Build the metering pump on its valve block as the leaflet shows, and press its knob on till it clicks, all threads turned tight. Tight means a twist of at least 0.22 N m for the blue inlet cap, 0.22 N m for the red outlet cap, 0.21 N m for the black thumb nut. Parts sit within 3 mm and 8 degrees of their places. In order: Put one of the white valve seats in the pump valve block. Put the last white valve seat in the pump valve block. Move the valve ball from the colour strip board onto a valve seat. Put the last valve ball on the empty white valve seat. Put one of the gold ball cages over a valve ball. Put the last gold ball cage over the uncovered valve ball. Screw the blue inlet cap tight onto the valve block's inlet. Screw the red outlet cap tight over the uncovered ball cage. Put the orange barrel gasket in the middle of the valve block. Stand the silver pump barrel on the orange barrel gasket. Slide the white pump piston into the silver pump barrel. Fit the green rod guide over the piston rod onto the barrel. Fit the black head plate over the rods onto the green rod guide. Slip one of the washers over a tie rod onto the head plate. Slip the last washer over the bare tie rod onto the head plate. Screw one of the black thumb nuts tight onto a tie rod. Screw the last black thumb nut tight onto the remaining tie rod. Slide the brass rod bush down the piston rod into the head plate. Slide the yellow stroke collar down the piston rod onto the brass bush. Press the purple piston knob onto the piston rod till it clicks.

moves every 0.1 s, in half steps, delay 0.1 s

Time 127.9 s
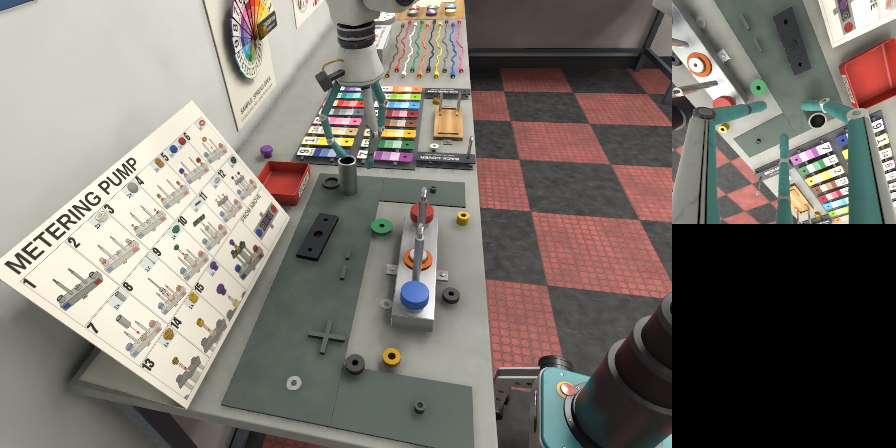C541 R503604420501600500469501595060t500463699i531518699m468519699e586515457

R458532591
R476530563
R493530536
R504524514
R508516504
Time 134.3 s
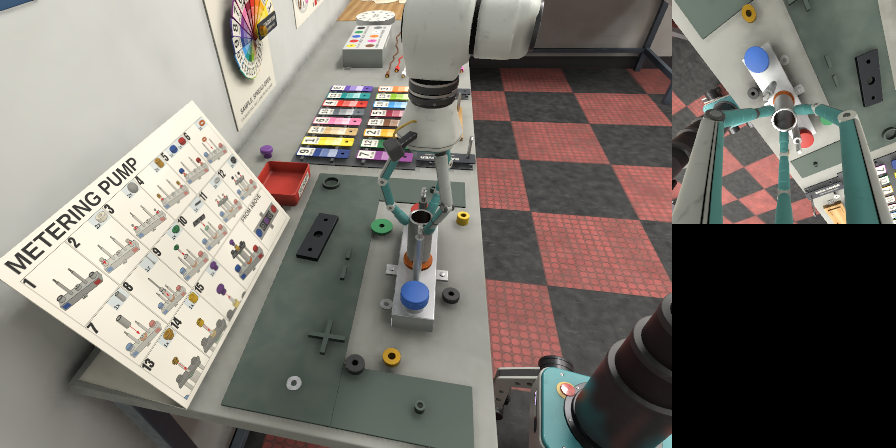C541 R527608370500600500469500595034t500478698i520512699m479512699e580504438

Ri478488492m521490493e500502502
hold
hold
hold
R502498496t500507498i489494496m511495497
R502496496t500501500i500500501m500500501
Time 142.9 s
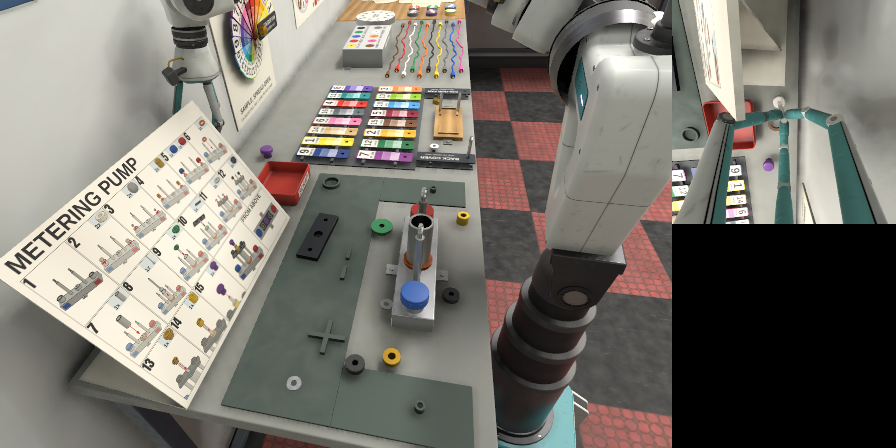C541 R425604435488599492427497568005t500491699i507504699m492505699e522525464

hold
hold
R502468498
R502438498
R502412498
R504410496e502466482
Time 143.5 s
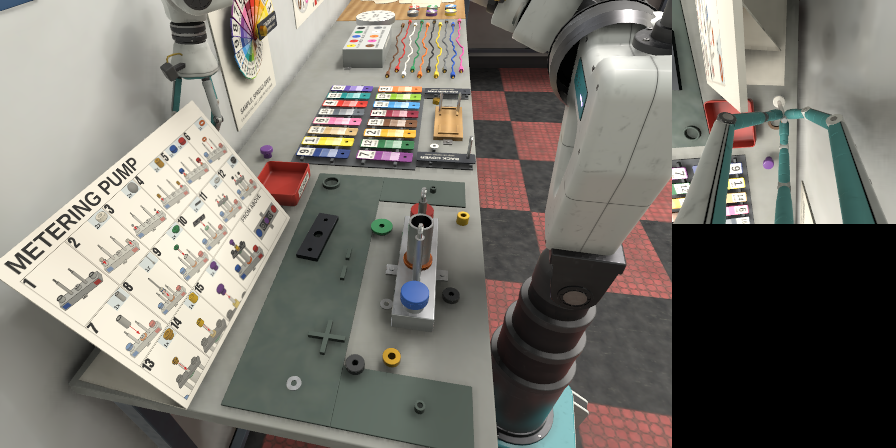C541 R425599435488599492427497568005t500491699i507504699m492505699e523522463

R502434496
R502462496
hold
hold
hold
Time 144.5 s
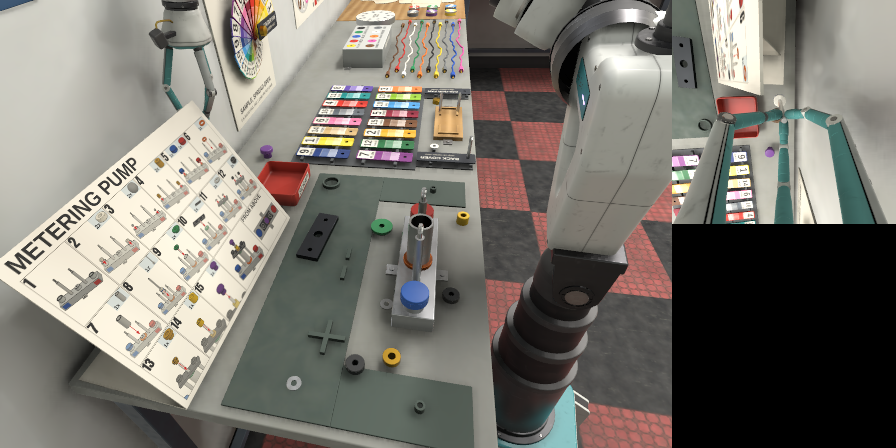C541 R426589435489599492427497568005t500491699i507504699m492504700e526519462

B467471500
Rm518490492 B474478500
B487490500
hold
hold
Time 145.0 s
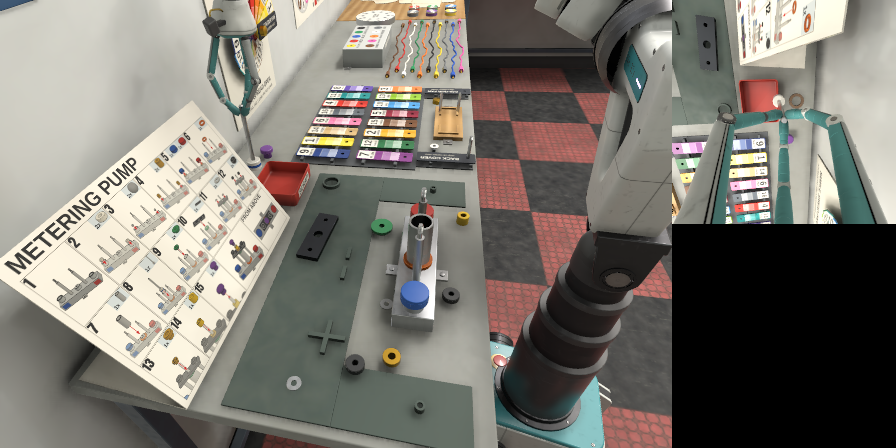C541 R445588444488599491427497568005t500491699i506504699m492504700e542519469

hold
hold
hold
hold
hold
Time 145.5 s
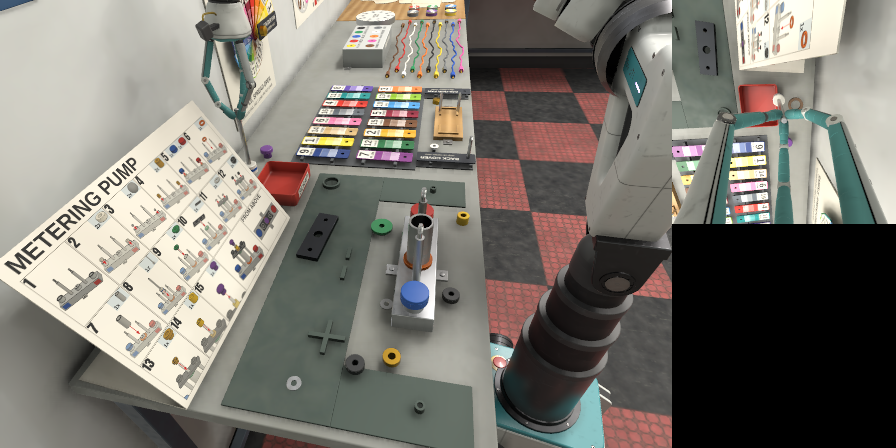C541 R443589440488599493427497568005t500491699i506504699m492505700e541519467

hold
hold
hold
R518490484
R535484469
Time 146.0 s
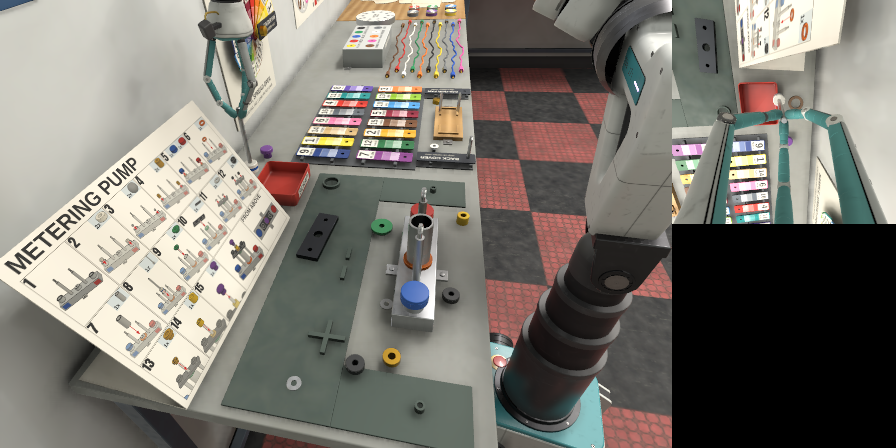C541 R443589441488599492427497568005t500491699i506504699m492505700e542519468

R559474449
R576468434e539464525
R590462422e545456525
R600460416t500512496i483489492m519489491e547454521
R604458410e544456517
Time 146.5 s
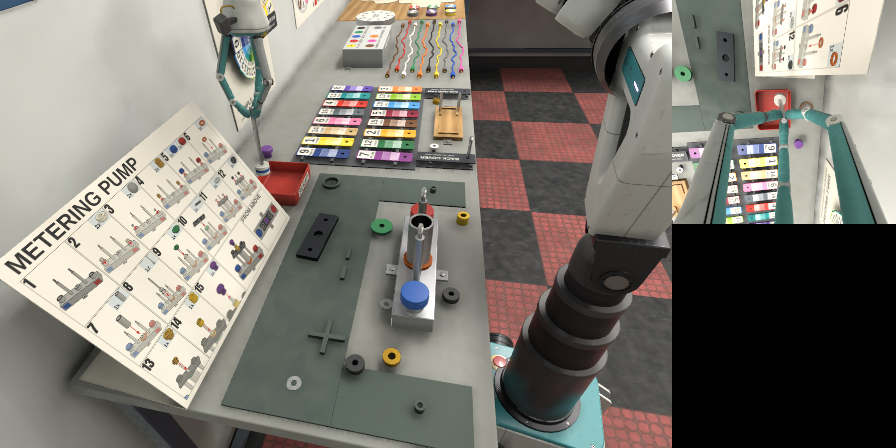C541 R456584430488599493427496568005t500491699i506504699m492505700e550510473

R604458410e542456511
R604458410e538456505
R604458410e536456499
R604458410e534458495
R604458410e532458491
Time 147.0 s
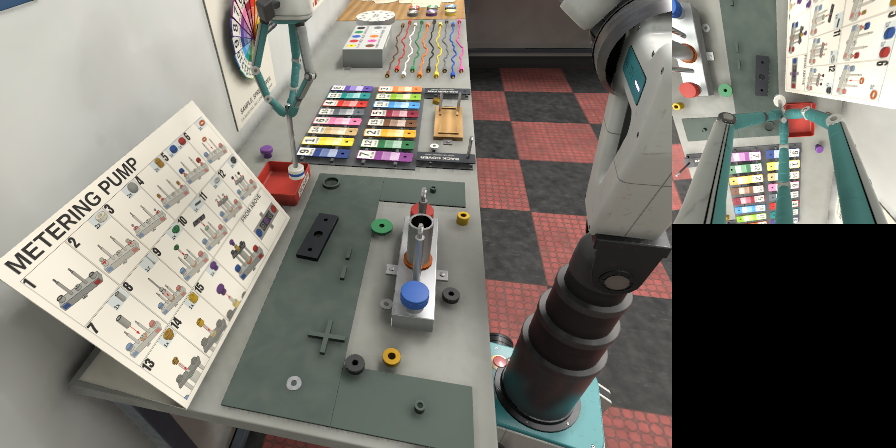C541 R478575412488599493427496568005t500491699i507503699m492504699e559500474

R604460410e530458487
R604460410e528456481
R604460410e525456477
R602458410e525456473
R604458410e525456469
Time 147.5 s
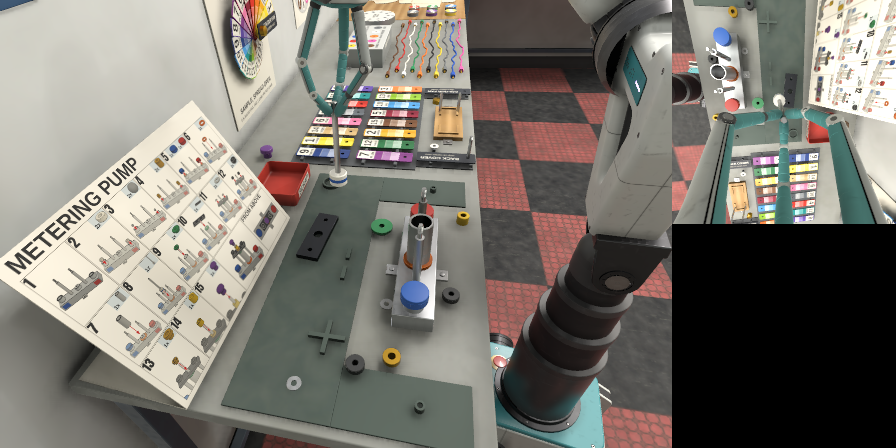C541 R499568394488599493427496568005t500491699i507503699m492504699e565490469

R604458410e525456465
R602460412e525456461
R598462414e525456459
R588466424
R573472436
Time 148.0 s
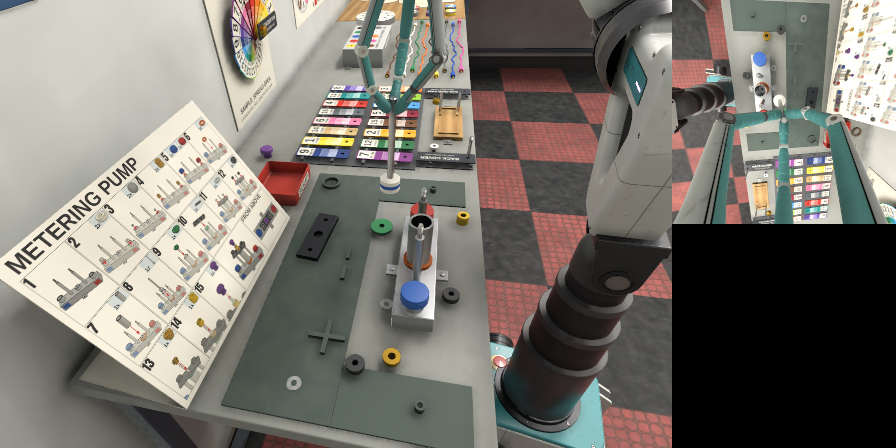C541 R518560377488599493427496568005t500491699i507503699m492504699e570482463

R547492461
R524510481
R508520496
R502516500
R502510500
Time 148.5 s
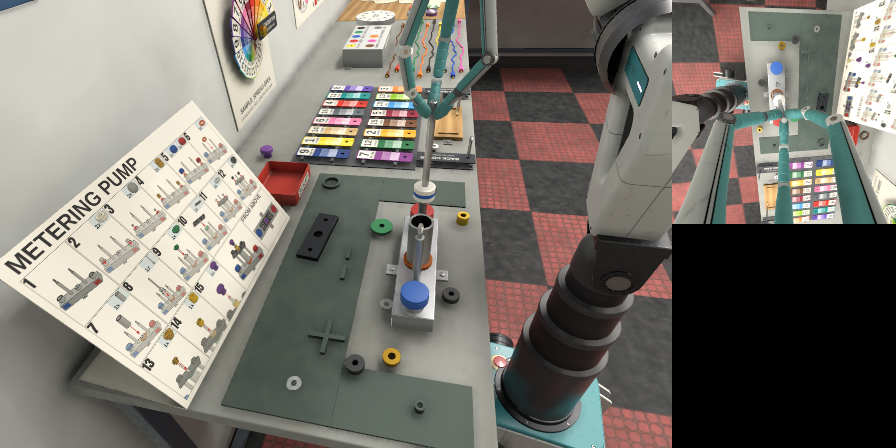C541 R527559370488599493427496568005t500491699i507503699m492504699e571478458

R502504498
hold
Rm517489491
hold
hold
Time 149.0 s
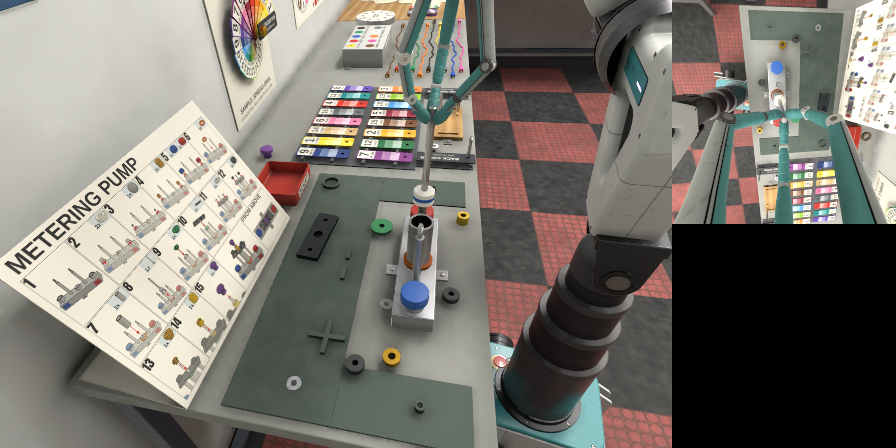C541 R527561370489599492427497568005t500490699i507503699m492504699e571479459

hold
hold
R502500498
hold
hold
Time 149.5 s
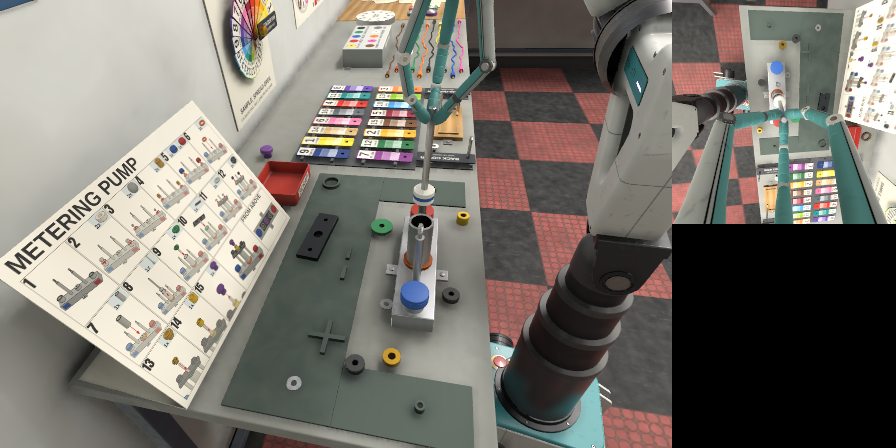C541 R527561370489599492427497568005t500490699i507503699m492504699e571479459

hold
R502516498
R502536500
R502550502
R502552500
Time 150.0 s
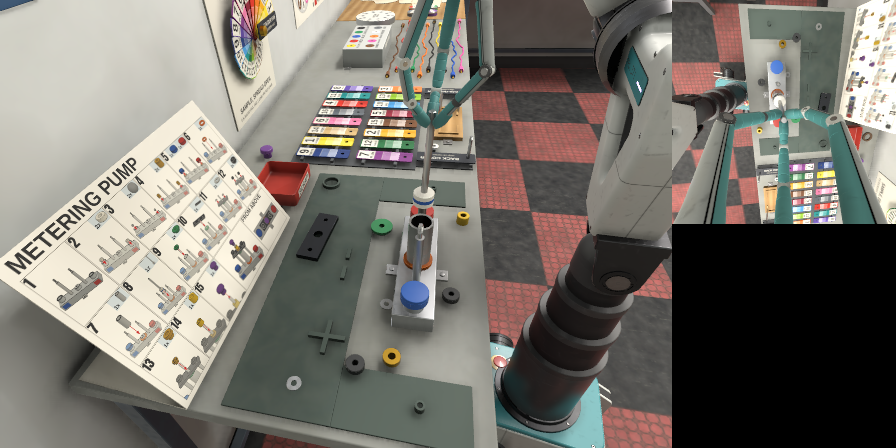C541 R527565370488599492427497568005t500490699i507503699m492504699e570480459

R502542498e492504500
R502534496
R502532496
R502536496
R500542496
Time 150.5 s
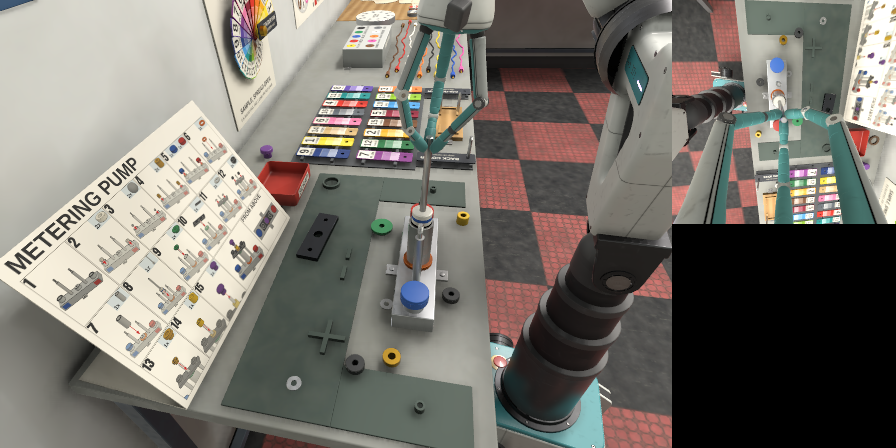C541 R527573371489599492427497568005t500490699i507503699m492504699e568480459

R500548494
R500556494
R500562496
R502558498
R502548498e488506492
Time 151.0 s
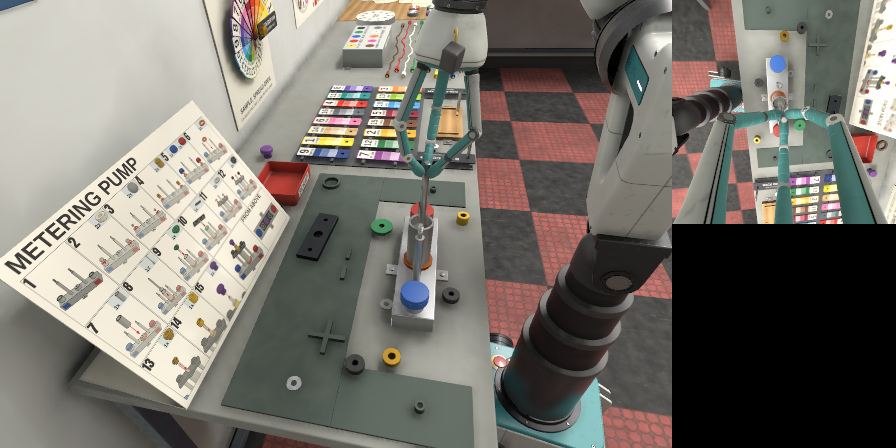C541 R527583370489599492427497568005t500490699i507503699m492504699e564483457

R502532498t500513495m517489493
R502520496
hold
hold
hold
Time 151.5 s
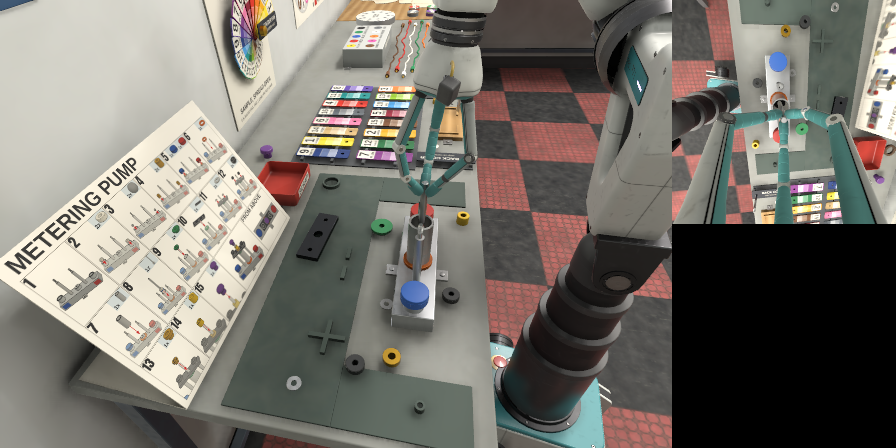C541 R527591370489599492427497568005t500491699i507503699m492504699e562483456

hold
Rt500506498i491495497m509494497
Rt500501500i500500501m500500501
Rt500499500i501500500m499500500
R500492498500502500500t500498499i501500499m499501499
R498470504502506498500t500498500i501501499m499501499
